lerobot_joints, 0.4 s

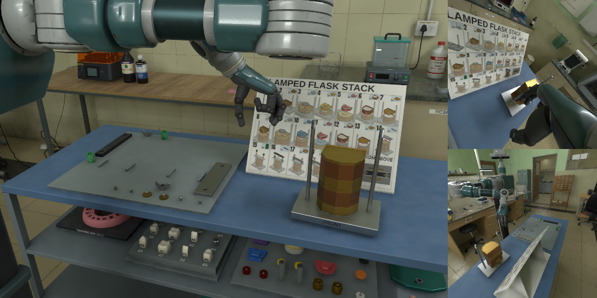R joints 81 92 -95 135 45 -94 110, 367 -395 1091, -1 -1 -100, 44 -90 1, 60, tips 15 10 124, 24 84 126, 6 84 125, -10 40 66, -22 39 59. Torso joints 848. Base. Camera -450 -585 1397, 86 29 -41, 31 -95 -2
{"j1.pos": 80.9, "j2.pos": 91.8, "j3.pos": -94.8, "j4.pos": 135.1, "j5.pos": 45.0, "j6.pos": -93.6, "j7.pos": 110.1, "grip.pos": 62, "thumb_x.pos": 14.7, "thumb_y.pos": 9.6, "thumb_z.pos": 124.2, "index_x.pos": 23.8, "index_y.pos": 84.4, "index_z.pos": 125.5, "middle_x.pos": 6.4, "middle_y.pos": 84.0, "middle_z.pos": 125.4, "ring_x.pos": -10.2, "ring_y.pos": 40.2, "ring_z.pos": 65.7, "little_x.pos": -21.6, "little_y.pos": 38.5, "little_z.pos": 59.3, "t1.pos": 848.0, "forward.pos": 0.0, "left.pos": 0.0, "turn_left.pos": 0.0}

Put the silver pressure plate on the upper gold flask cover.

{"j1.pos": 70.2, "j2.pos": 74.5, "j3.pos": -100.3, "j4.pos": 131.2, "j5.pos": 42.1, "j6.pos": -101.4, "j7.pos": 140.1, "grip.pos": 63, "thumb_x.pos": 14.9, "thumb_y.pos": 8.9, "thumb_z.pos": 124.2, "index_x.pos": 23.5, "index_y.pos": 85.0, "index_z.pos": 125.5, "middle_x.pos": 6.6, "middle_y.pos": 83.2, "middle_z.pos": 125.3, "ring_x.pos": -10.3, "ring_y.pos": 41.0, "ring_z.pos": 65.1, "little_x.pos": -21.3, "little_y.pos": 38.6, "little_z.pos": 59.3, "t1.pos": 848.0, "forward.pos": 0.0, "left.pos": 0.0, "turn_left.pos": 0.0}
